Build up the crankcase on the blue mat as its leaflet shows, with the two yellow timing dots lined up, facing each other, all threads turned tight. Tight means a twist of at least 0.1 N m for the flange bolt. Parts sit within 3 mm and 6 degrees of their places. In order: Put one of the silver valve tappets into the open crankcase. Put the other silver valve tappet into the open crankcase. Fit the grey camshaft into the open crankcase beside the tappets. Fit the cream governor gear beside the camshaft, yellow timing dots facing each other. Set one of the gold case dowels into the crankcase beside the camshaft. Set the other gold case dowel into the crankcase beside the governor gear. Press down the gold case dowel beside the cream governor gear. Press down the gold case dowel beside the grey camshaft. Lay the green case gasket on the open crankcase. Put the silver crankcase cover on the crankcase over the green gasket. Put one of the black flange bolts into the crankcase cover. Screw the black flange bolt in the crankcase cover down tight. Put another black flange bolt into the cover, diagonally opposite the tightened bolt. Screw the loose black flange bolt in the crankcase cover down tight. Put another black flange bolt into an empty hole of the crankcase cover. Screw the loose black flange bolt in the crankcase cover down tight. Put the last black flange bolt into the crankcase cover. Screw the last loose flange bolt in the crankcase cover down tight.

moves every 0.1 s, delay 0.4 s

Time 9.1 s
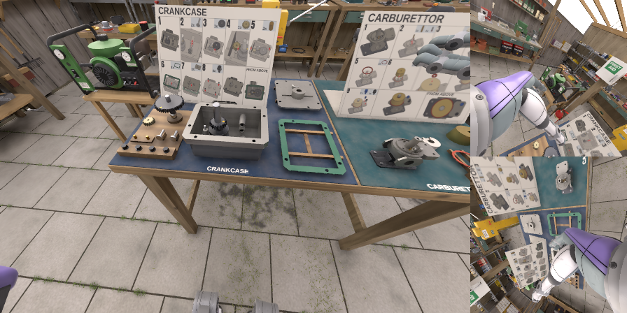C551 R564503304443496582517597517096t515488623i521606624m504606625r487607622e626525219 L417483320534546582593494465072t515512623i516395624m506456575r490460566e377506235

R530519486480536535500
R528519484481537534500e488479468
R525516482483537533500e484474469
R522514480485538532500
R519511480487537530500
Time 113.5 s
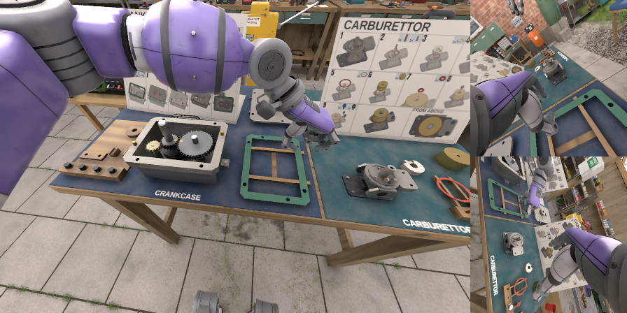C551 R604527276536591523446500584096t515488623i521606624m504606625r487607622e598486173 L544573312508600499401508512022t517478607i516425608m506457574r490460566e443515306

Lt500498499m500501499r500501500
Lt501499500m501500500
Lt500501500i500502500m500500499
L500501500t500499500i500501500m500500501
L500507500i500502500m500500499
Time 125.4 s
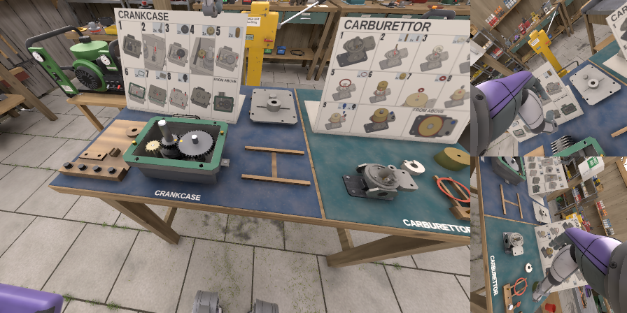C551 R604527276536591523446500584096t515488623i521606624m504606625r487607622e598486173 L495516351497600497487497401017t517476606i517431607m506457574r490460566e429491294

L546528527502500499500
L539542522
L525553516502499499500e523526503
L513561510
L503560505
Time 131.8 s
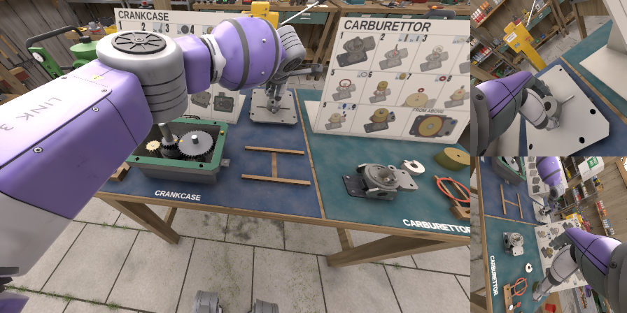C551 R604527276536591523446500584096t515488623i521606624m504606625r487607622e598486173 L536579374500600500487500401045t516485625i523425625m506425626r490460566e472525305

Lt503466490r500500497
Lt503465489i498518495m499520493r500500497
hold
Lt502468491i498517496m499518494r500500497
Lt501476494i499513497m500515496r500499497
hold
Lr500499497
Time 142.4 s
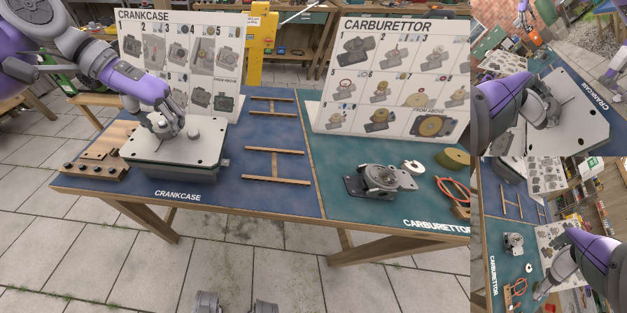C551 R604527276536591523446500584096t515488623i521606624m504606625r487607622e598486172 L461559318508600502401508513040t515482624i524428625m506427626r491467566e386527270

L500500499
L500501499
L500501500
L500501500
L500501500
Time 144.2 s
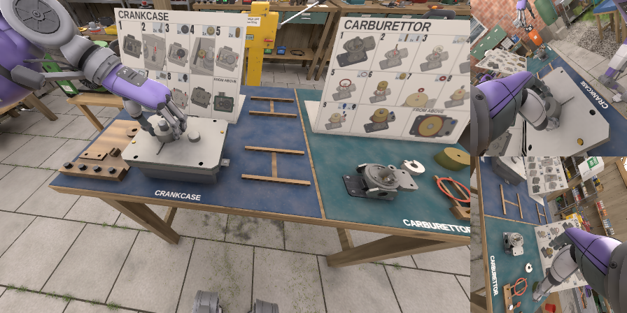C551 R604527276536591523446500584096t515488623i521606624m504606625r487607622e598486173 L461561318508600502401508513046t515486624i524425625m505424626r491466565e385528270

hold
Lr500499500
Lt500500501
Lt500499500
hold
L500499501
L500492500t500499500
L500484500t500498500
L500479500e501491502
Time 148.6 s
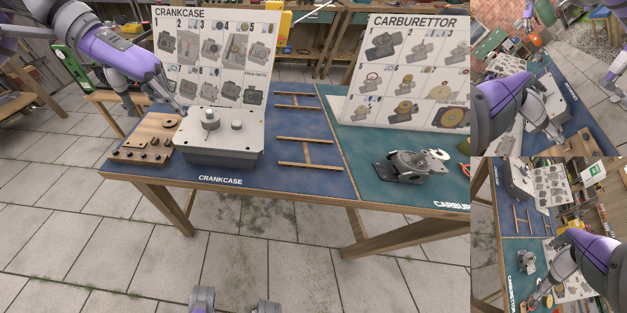C551 R604527276536591523446500584096t515488623i521606624m504606625r487607622e600486173 L461548318508600502401508512071t515512623i515396624m506457575r490460566e389524273

hold
hold
hold
hold
hold
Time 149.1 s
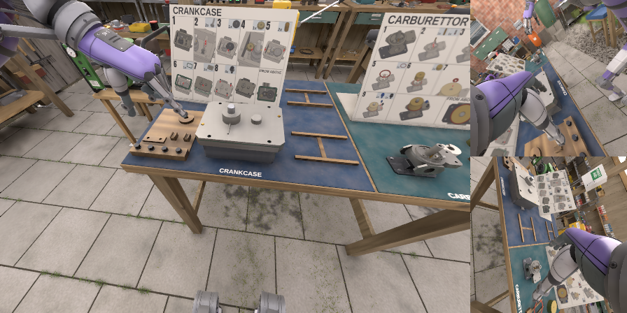C551 R604527276536591523446500584096t515488623i521606624m504606625r487607622e599486173 L461548318508600502401508512071t515512623i515396624m506457575r490460566e388524272

hold
hold
hold
hold
hold
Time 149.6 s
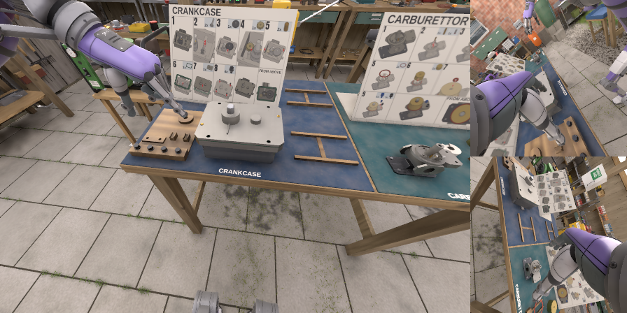C551 R604527276536591523446500584096t515488623i521606624m504606625r487607622e598486173 L461548318508600502401508512071t515512623i515396624m506457575r490460566e387524272

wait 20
L493499502t500493502i500503501
L484501504t500487501i500508501
L472511506499500501500t500484501i500512501
L462523508499501501500t500488500i500510500
L457531510499501501500t500490500
L456533510499501502500t500488500i500506499
L464530508t500487500i500510500
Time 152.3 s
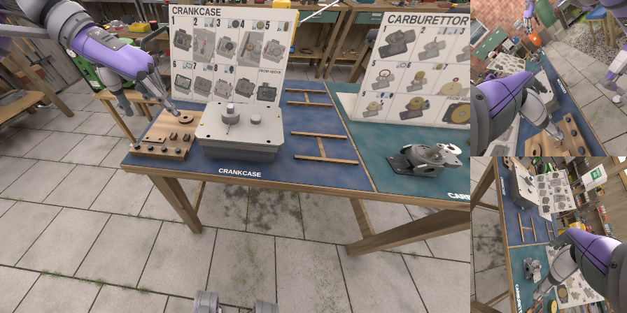C551 R604527276536591523446500584096t515488623i521606624m504606625r487607622e598486173 L456548319508600502401508512059t515503625i515403626m506457575r490460566e386524271

L473526506t500489500i500511500
L483522504500500501500t500491500i500511500
L490518503t500492500i500512500
L496513501t500495500
L499509500t501493498i501509498m500500499r500500499
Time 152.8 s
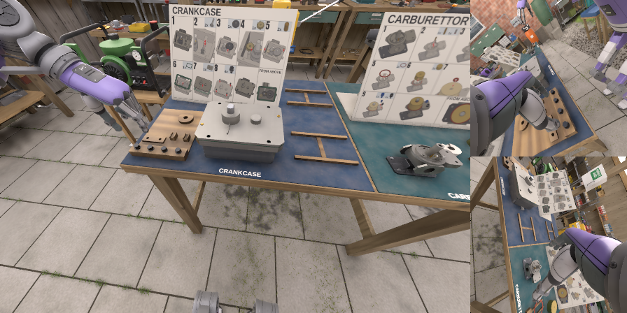C551 R604527276536591523446500584096t515488623i521606624m504606625r487607622e598486172 L436564324506600500401506513033t515485625i515417626m506457575r490460566e382528265

L500505500t500501500i499503500r500499500
Lt500499500i500502500
Lt501488497i501513497m500500499r500500499
Lt500499500i500502500m500500501r500501500
Lt500494499i500506499m500499500r500501500
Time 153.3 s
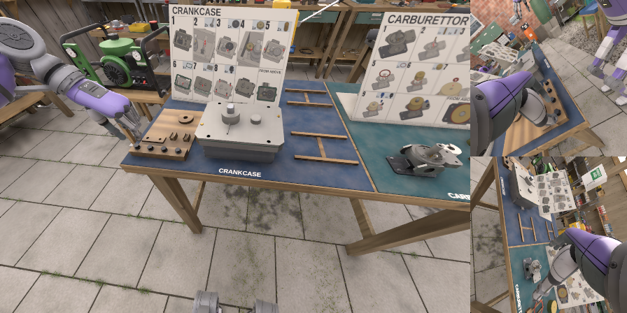C551 R604527276536591523446500584096t515488623i521606624m504606625r487607622e598486173 L432571325506600500401506513015t515474624i516432625m506457574r490460566e382530263

Lt499505502i499494502m500500501r500500501
L501504500
L502510499500501500500m500500501
L501514499
L500513500
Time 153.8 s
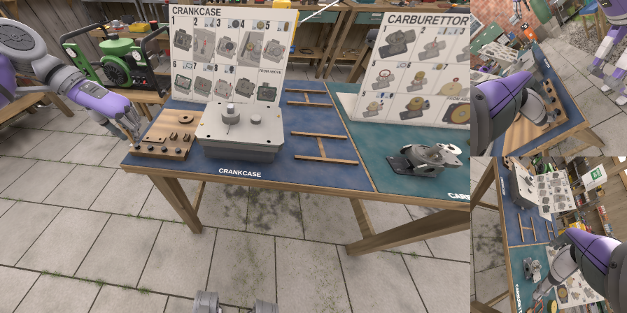C551 R604527276536591523446500584096t515488623i521606624m504606625r487607622e598486173 L432572325505600500401505513009t515471623i516437625m506457574r490460566e382530263

L500510500e500498501
L500508500
L500505500500500500500
hold
hold
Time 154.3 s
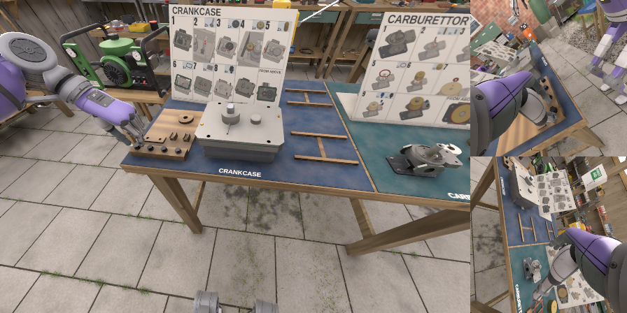C551 R604527276536591523446500584096t515488623i521606624m504606625r487607622e598486173 L432577325505600500401505514013t515473625i515434626m506457574r490460566e382531263

hold
Lt500494500i500506500
hold
Lt500496500i500506500
Lt500499499i500506499
Li500506500
Li501506500
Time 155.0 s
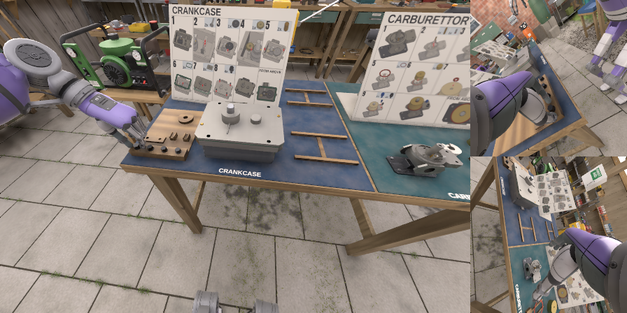C551 R604527276536591523446500584096t515488623i521606624m504606625r487607622e598486173 L432579325505600500401505514012t515472625i515434626m506457574r490460566e382531264

Lt500495499i500502499
Lt501490498i501505497m500500498r500500498
Lt501489498i501506497m500500497r500500497
Lt501488497i501508497r500500497
Lt501490497i502509497m500500497r500500497
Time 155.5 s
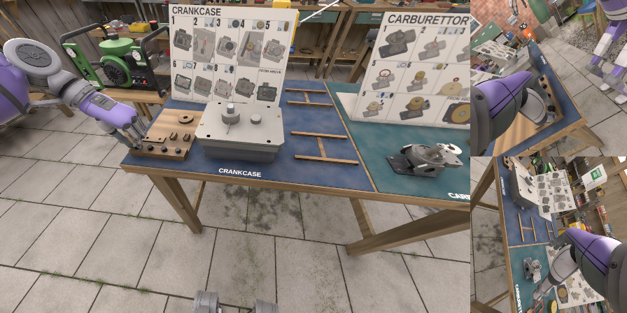C551 R604527276536591523446500584096t515488623i521606624m504606625r487607622e598486173 L432578325505600500401505514008t515472625i516442626m506457574r490460566e382531264

Lt501490497i502510496m500500497r500500497
Lt501489497i502511496m500500497r500500497
Lm500500497r500500497
Lm500500497r500499497
hold
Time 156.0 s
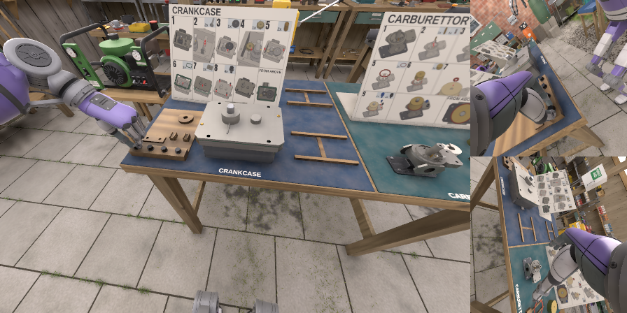C551 R604527276536591523446500584096t515488623i521606624m504606625r487607622e598486173 L432578325505600500401505514002t515467624i516443625m506456572r490460563e382531264

Lm500500497r500499498
hold
Lm500500497r500499498
L500495501
L500485501
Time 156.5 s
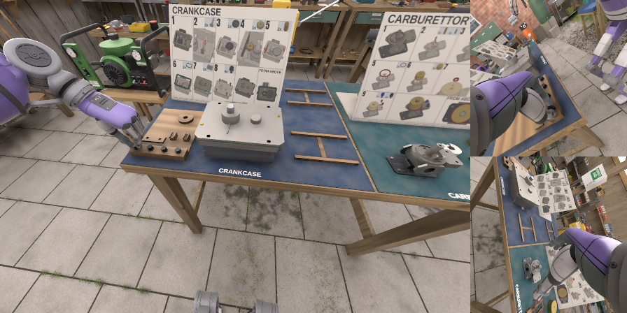C551 R604527276536591523446500584096t515488623i521606624m504606625r487607622e598486173 L432578325505600499401505514002t515467624i516444625m506456567r490459558e382531264

L505477500500494500500m500499499r500499499
L511472498500483500500
L517473497500473500500
L521478497500467500500
L524484497500464500500
L525487497500462500500
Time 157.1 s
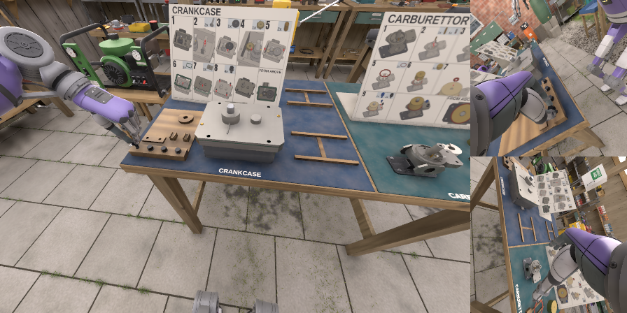C551 R604527276536591523446500584096t515488623i521606624m504606625r487607622e598486172 L433573325505600500401505511002t515467624i516444625m506456564r490458556e382530263

L525489497500461500500
L525490497500461499500
L526491497500461499500
L525492497500461499500
L525492498501460500500e514494535
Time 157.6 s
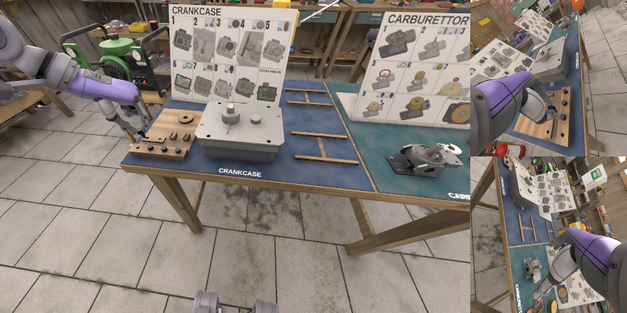C551 R604527276536591523446500584096t515488623i521606624m504606625r487607622e598486173 L444563323503600503411504454002t515467624i516444625m506455563r490457555e378527254

L525493498501460500500e523491546
L525492498500460500500
L525493497500461500500
L525493498500462500500e549481555
L526494498500461500500e557466547
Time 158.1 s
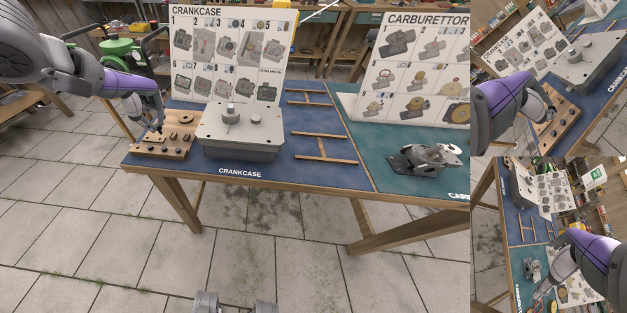C551 R604527276536591523446500584096t515488623i521606624m504606625r487607622e598486173 L457558322501600504462504408002t515467624i516444625m506455563r490457555e381525262

L525494498500461500500e558454535
L525495497500461501500e560453526
L523495497500463501500e558455516
L521497498500466500500e552459507
L518499498500471500500e543469502
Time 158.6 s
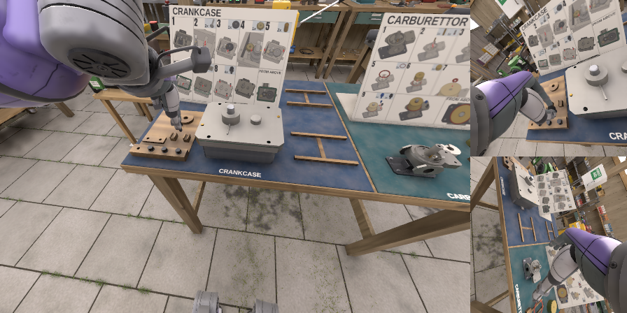C551 R604527276536591523446500584096t515488623i521606624m504606625r487607622e598486173 L469555321499600505524505403002t515467624i516444625m506455563r490457555e404516290

L515500498500477500500e535476499
L511503499500483500500e525486499
L508505500500488499500e517493500
L505507500500493499500e511496500
L502508500500497500500t503489497e507496499
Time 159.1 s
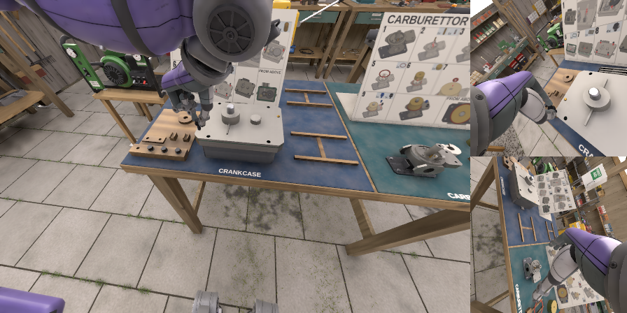C551 R604527276536591523446500584096t515488623i521606624m504606625r487607622e598486173 L481553319494600503581506442002t515467624i516444625m506455563r490457555e432494297

L500506500e503497499
hold
hold
hold
L499501500499500498500
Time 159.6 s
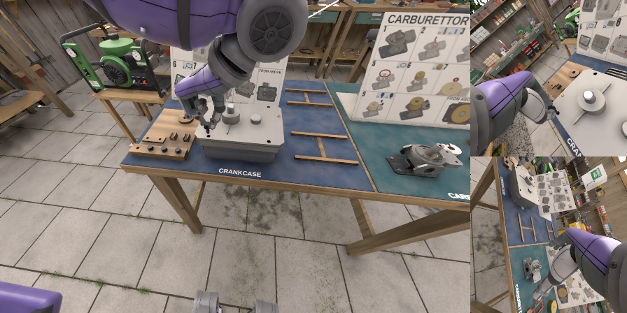C551 R604527276536591523446500584096t515488623i521606624m504606625r487607622e598486172 L485555319494600502591506460002t515467624i516444625m506455563r490457555e441489297

L498502500499500495500
L497503500499500494500
L498503500499500496500t500489497
L499504500499500498500
L500505500
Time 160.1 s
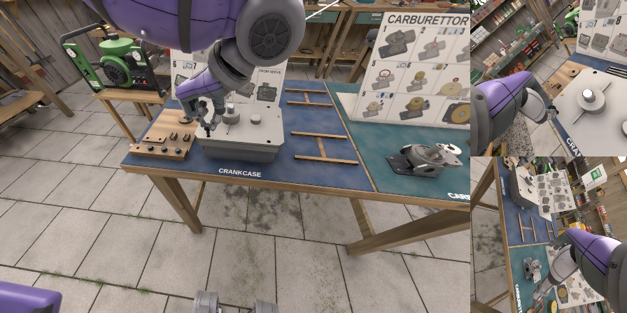C551 R604527276536591523446500584096t515488623i521606624m504606625r487607622e598486173 L485556319495600501591505459002t516467624i516444625m506455563r490457555e440489296

L500506500
L500506500
L500505500
L500505500
L500504500
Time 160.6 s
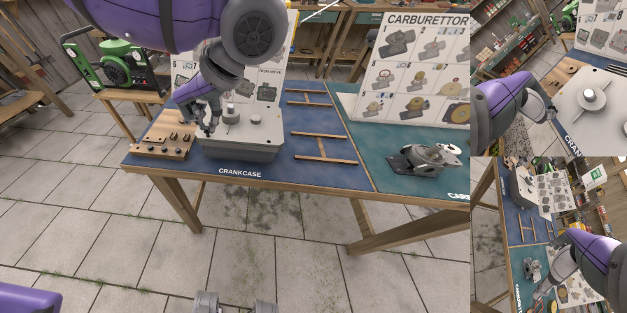C551 R604527276536591523446500584096t515488623i521606624m504606625r487607622e598486173 L484558319501600500591499459002t515467624i516444625m506455563r490457555e436491297

hold
L500500500
hold
hold
hold
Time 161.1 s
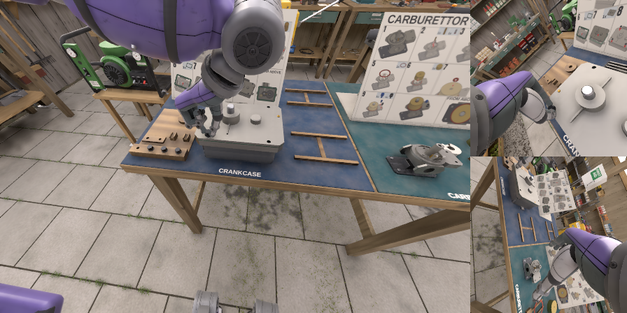C551 R604527276536591523446500584096t515488623i521606624m504606625r487607622e598486173 L485561319501600500591499459002t515467624i516444625m506455563r490457555e437492297

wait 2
L500500500500511500500
L500500500500525500500
L500500500500539499500
L500500501500549499500e463502488
L500501501500553500500e455512487
L501501501500555500500
L501501501500556500500
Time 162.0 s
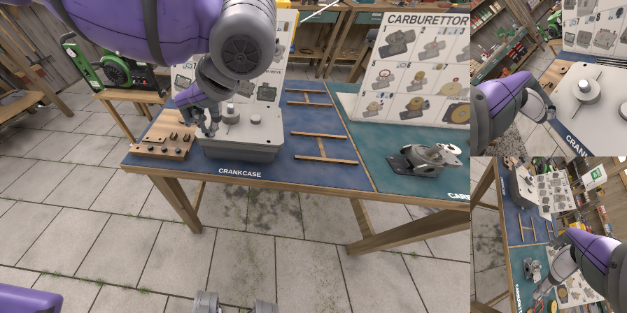C551 R604527276536591523446500584096t515488623i521606624m504606625r487607622e598486173 L485561319501600499579498438002t516466624i516443625m506455563r490457555e434492297

L501500500500556500500
L500500500500553500500
L501501500500552499500
L501501500500551499500e477518484
L500500500500547499500
